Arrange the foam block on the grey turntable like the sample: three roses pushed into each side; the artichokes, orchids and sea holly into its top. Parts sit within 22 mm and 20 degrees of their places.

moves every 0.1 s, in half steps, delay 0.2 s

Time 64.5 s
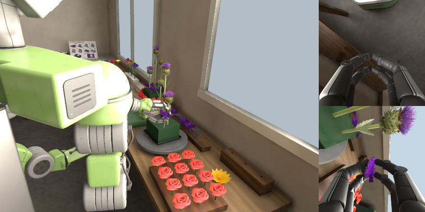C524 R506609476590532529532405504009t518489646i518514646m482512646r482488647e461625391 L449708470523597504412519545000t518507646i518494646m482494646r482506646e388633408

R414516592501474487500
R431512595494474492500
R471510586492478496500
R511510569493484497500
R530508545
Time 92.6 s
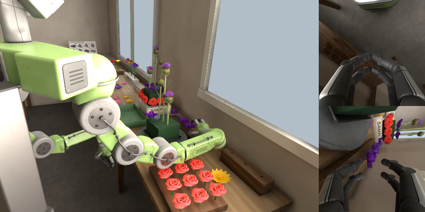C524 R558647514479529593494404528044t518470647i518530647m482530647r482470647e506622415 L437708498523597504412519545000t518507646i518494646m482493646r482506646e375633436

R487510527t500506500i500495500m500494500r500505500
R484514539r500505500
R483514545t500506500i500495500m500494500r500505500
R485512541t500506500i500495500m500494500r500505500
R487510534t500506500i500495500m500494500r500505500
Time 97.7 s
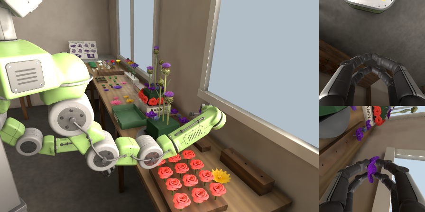C524 R567617490514536592503407536014t518487647i518517647m482514647r482486646e487615403 L434711485503598519413493549000t518507646i518494646m482493646r482506646e361633447

B502550420
B502550420
B502549420
B502548422
B502546427
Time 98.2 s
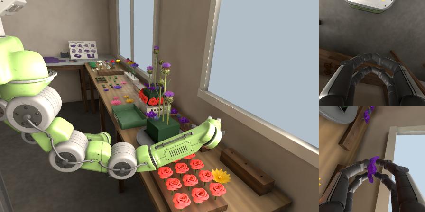C524 R567616451540536584514407533014t518487647i518517647m482514647r482486646e466615391 L438711485509598517431493572000t518507646i518494646m482493646r482506646e358633470

B501542433
B500538438
B500534445
B500529454
B500523464
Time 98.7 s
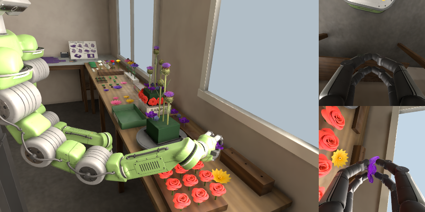C524 R558617418560536571522407529014t518487647i518517647m482514647r482486646e445615385 L442711483513598514452494587000t518507646i518494646m482493646r482506646e360633489

B500516474
B500510484
Li500503499 B500504493
hold
hold
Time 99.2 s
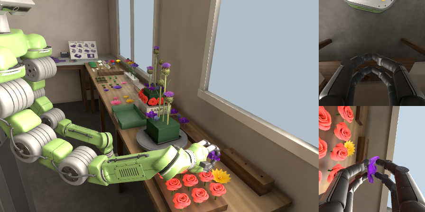C524 R552617406568536564525407526014t518487647i518517647m482514647r482486646e438615385 L444711483515598513461494592000t518507646i518494646m482493646r482506646e362633495

Ri501485494m501485494r501512496
hold
hold
R481490519500498500500
R465482533500496503500
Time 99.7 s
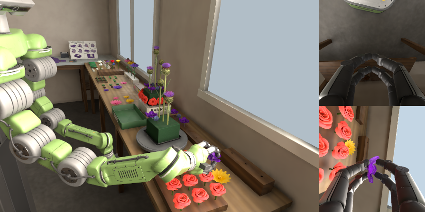C524 R552617405568536564525407526014t518487647i518517647m482514647r482486646e438615385 L444711482515598513461493592000t518507646i518494646m482493646r482506646e362632495

R450476546501494504500
R439468559501494504500
R427466573499492506500
R419464583499490506500
R418464592498488504500
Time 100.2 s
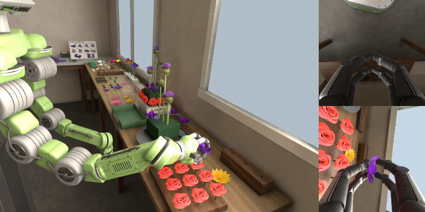C524 R540611416564538567526407527014t518487647i518517647m482514647r482486646e430619391 L444711482515598513461493592000t518507646i518494646m482493646r482506646e362632495

R419466596497486502500 Li500504498
R422472601494486502500
R429480606492486499500
R439494613489486491500
R447506618488486487500
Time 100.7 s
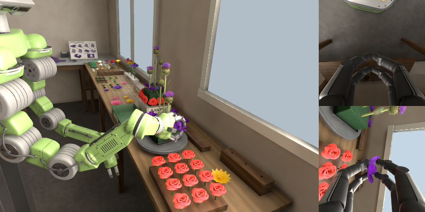C524 R520603441556542571526409533014t518487647i518517647m482514647r482486646e421622400 L444711482515598513461493592000t518507646i518494646m482493646r482506646e362633495

R447520615495492484500
R443532608510498483500
R437540597524506482500
R436542586533512484500 Li500503499
R463534571529510489500
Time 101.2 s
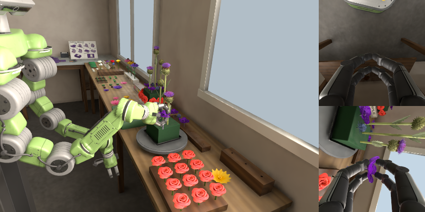C524 R505608472558535574512407535014t518487647i518517647m482514647r482486646e406632409 L444711483514598513461493592000t518507646i518494646m482493646r482506646e362633495

R497526561520506493500
R520516548510502497500t499511495i501485494m501485494r501512495
R521508532i501485494m501485494r501512495
R511502515i501485494m501485494r501512495
Ri501485494m501485494r501512495
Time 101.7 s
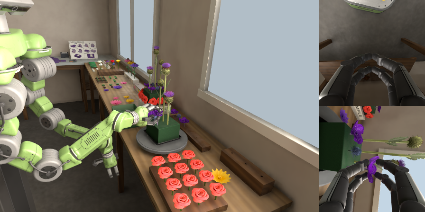C524 R502615489564517575506402518014t518487647i518517647m482514647r482486646e400637411 L444711482515598513461494592000t518507646i518494646m482493646r482506646e362633495

Ri501485494m501486494r501512495
Ri501485494m501485494r501512496
R500498500i501485494m501485494r501512496
Rt500510496i501485494m501485494r501512496
Ri501485494m501485494r501512495
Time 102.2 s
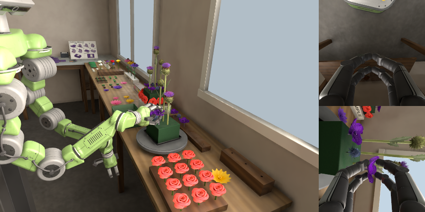C524 R502615490564517575506402517014t518487647i518517647m482514647r482486646e400637411 L443711482515598513461494592000t518507646i518494646m482493646r482506646e362633495

Ri501485494m501485494r501512495
R498500497i501485494m501485494r501512495
R498500494i501485494m501485494r501512495
Ri501485494m501485494r501512495
Ri501485494m501485494r501512495
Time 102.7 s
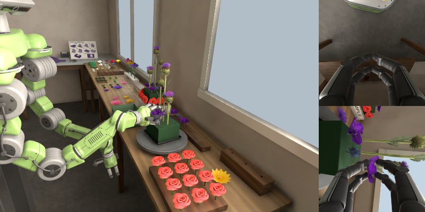C524 R503615490564517575506402517014t518487647i518517647m482514647r482486646e400637411 L444711482515598513461494592000t518507646i518494646m482493646r482506646e362633495

Ri501485494m501485494r501512495
Ri501485494m501485494r501512495
R502502503i501485494m501485494r501512495
R514508512503502500500i501485494m501485494r501512495
R517516517504504502500i501485494m501485494r501512495
R510522510i501485494m501485494r501512495
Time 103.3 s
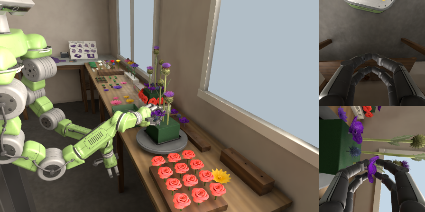C524 R504616490565517574507402517014t518487647i518517647m482514647r482486646e401637411 L444711482515598513461494592000t518507646i518494646m482493646r482506646e362633495

R501524502i501485494m501485494r501512495
R497526500i501485494m501485494r501511496
R497526500i501485494m501485494r501511496
R499522498i501485494m501485494r501511496
R499516498i501484494m501485494r501511496
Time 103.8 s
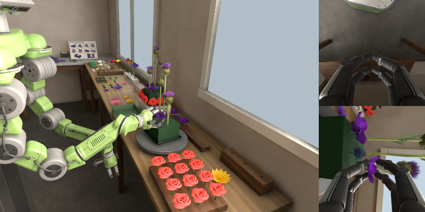C524 R506621492565516574507401515014t518488647i518517647m482514647r482486646e401638412 L443711482515598513461494592000t518507646i518494646m482493646r482506646e362632495

Ri501485494m501485494r501511496
Ri501485494m501485494r501511496
Ri501485494m501485494r501511496
Ri501484494m501485494r501511496
Rt500507497i501489496m501489496r501508497
R497504500502500506500t500502499i500497499m500497499r500502499
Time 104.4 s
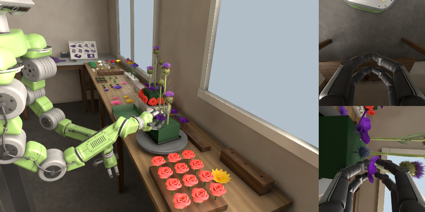C524 R506623492565516574507401515013t518488647i518517647m482514647r482486646e401638411 L444711482515598513461494592000t518507646i518494646m482493646r482506646e362633495

R497502500503500510500t500499500i500501500m500501500r500499500
R497502500495500514500t500499500i500501500m500501500r500498500
R496500498483500517500t500498500i500502500m500501500r500498500
R495496496472500523500t500497500i500502500m500501499r500497500
R493494493467500529500t500490500i500505500m500504499r500493500
R489492488464502531500t500483499i500511499m500510498r500488500 Li500504499
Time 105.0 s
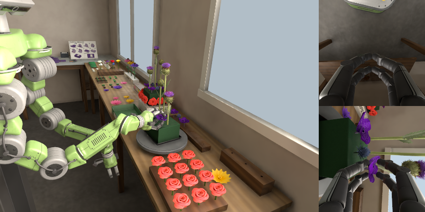C524 R505623491563529572519404522018t518487647i518521647m482519648r482485646e404634413 L444711482515598513461493592000t518507646i518494646m482493646r482506646e362633495

R488488487467502529500t500484500i500515499m500513499r500487501
R491490491479500518500t500491500i500509499r500491500 Li500504498
Rt500498500i500502500m500504500 Li500504498
Ri500497500r500498500
Ri500496500m500498500
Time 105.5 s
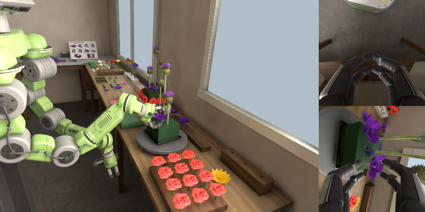C524 R503623489554559561539419544049t518469646i518534646m482532646r482471647e412626419 L444711483515598513461494592000t518507646i518494646m482493646r482506646e362633495

R499498498498500501500
R496504498490500510500
R496508498482500516500
R496512498483500515500
R496516498490500510500
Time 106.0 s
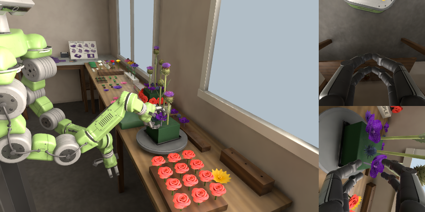C524 R503623488551564558542423548045t518470646i518531646m482530646r482470647e415622420 L444711482515598513461494592000t518507646i518494646m482493646r482506646e362633495

R499522498495500504500i500497500
R499524498i500496500
R499522498i500495500m500498500
R500518500i500494500m500497500
Ri500493500
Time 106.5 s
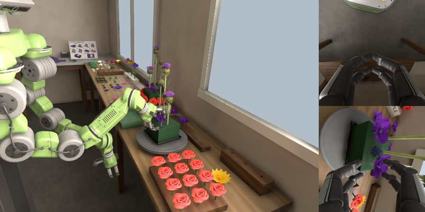C524 R503627488547570554546428553048t518470646i518534647m482532647r482470647e415622421 L443711482515598513461494592000t518507646i518494646m482493646r482506646e362633495

Ri500492499m500497500 Li500503499
R497506500m500497500
Ri500493499
Ri500493499
hold
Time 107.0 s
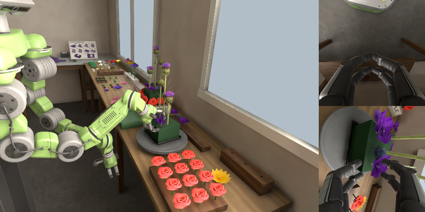C524 R503628488547570554546429553046t518470646i518531647m482530647r482470647e415622421 L444711483515598513461494592000t518507646i518494646m482493646r482506646e362633495

R498500497i500493499m500499500
R494482492
R490464480m500501500
R493450453501498504500i500501500
R496450424503496508500i500504501e514484472
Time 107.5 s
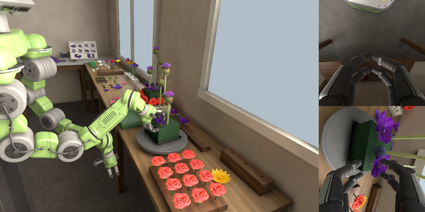C524 R502626487547570553546429553040t518470646i518525646m482528647r482470647e415621420 L444711483515598513461494592000t518507646i518494646m482493646r482506646e362633495

R503450399503496508500i500505501m500501500e519486464
R507450381502496506500e520478456 Le502500499
R512450373504498505500
R512456370
R516464369498500497500
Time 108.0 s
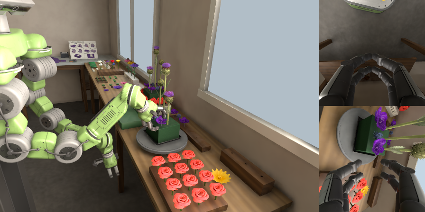C524 R503613463542571556548430553043t518470646i518529647m482530647r482470647e419616410 L444711482515598513461494592000t518507646i518494646m482493646r482506646e362632495

R519474370499502491500
R521494369501506487500
R522518370501508484500
R521540376505508484500
R517558381510510483500
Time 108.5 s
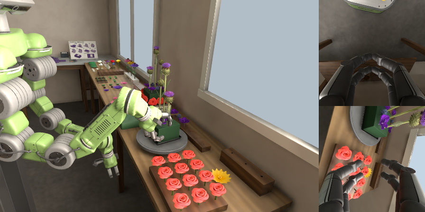C524 R508607428548568556545427551044t518470646i518529647m482530647r482470647e419615396 L444711482515598513461494592000t518507646i518494646m482493646r482506646e362633495

R514572386513512483500
R513578392514510485500
R512582397514510485500
R511580403513510488500
R508574415512510489500
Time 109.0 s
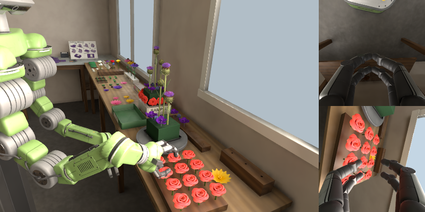C524 R513625396561554558537416539044t518470646i518530647m482530647r482470647e411626387 L444711482515598513461494592000t518507646i518494646m482493646r482506646e362633495

R507564431510508490500
R506550446509508491500
R503538460507506493500
R499520481
hold
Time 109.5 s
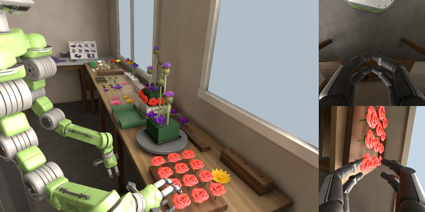C524 R516643376570541558531409526044t518470646i518530647m482530647r482470647e409631382 L444711482515598513461493592000t518507646i518494646m482493646r482506646e362633495

hold
hold
hold
hold
hold
